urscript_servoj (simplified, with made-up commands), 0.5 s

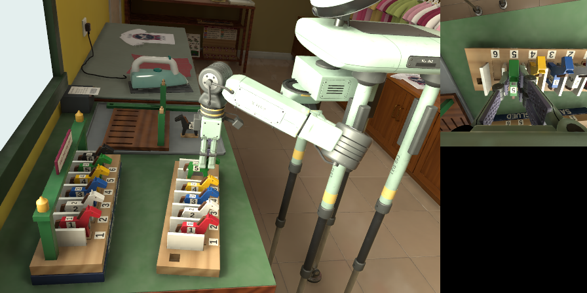R joints -90 102 66 119 67 105 157, 560 183 968, 0 0 -100, 19 98 0, 14. Torso joints 603. Base. Camera 756 1028 1524, -23 -83 -50, -97 20 10
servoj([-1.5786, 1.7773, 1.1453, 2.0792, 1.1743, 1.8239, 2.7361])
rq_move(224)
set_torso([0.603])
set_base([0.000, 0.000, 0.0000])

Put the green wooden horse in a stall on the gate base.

servoj([-1.5884, 1.7300, 1.2037, 2.1267, 1.2374, 1.7860, 2.7279])
rq_move(241)
